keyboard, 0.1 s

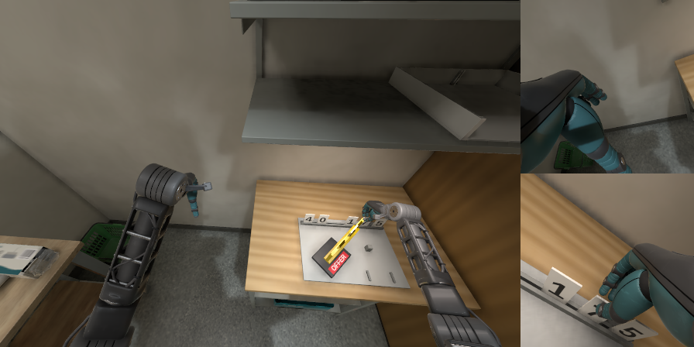R 521 760 436, 0 100 -3, 6 3 100, 12, tips 15 33 125, 21 60 125, 4 60 125, -13 61 122. L -213 467 336, 0 100 0, 28 0 -96, 96, tips 15 12 123, 21 -106 124, 4 -106 125, -13 -107 122. Base. Camera 858, 0 72 69, 100 0 0

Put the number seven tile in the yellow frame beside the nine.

R> f2 x9 thumb 0 2 0 index 0 -2 0 middle 0 -2 0 ring 0 -2 0
